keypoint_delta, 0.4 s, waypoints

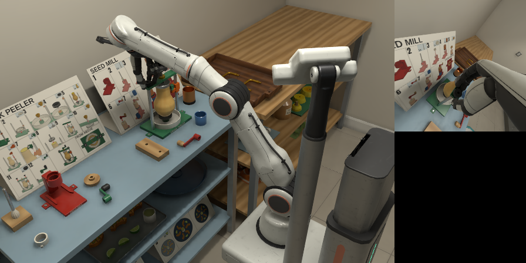R -218 738 1341, -1 100 2, 45 -1 89, 37, tips 21 37 176, 33 95 178, 9 95 177, -14 57 93, -30 56 84. Base. Camera 985, -2 59 80, 100 4 0

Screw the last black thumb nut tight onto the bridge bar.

R508500499499500492476500510t500500500i501500500m500500500r500500501l501499500 B500500500
